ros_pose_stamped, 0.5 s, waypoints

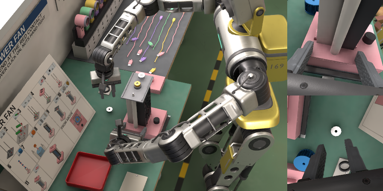R 521 -77 108, 0 0 -100, 99 12 0, 34. L 426 66 60, -35 -84 -41, -93 38 0, 73. Base. Camera 413 1163 1459, -2 -67 -74, -100 7 -4
right_pose: {position: {x: 0.5211, y: -0.0769, z: 0.1076}, orientation: {x: 0.663, y: 0.748, z: 0.000, w: 0.002}}
right_gripper: {position: 0.0336}
left_pose: {position: {x: 0.4265, y: 0.0659, z: 0.0601}, orientation: {x: 0.468, y: -0.699, z: 0.302, w: 0.449}}
left_gripper: {position: 0.0730}
base: {forward: 0.0000, left: 0.0000, turn_left: 0.000}

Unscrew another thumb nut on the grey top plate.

right_pose: {position: {x: 0.4875, y: -0.0669, z: 0.2405}, orientation: {x: 0.855, y: 0.518, z: 0.000, w: -0.002}}
left_pose: {position: {x: 0.4262, y: 0.0671, z: 0.0561}, orientation: {x: 0.470, y: -0.701, z: 0.299, w: 0.446}}
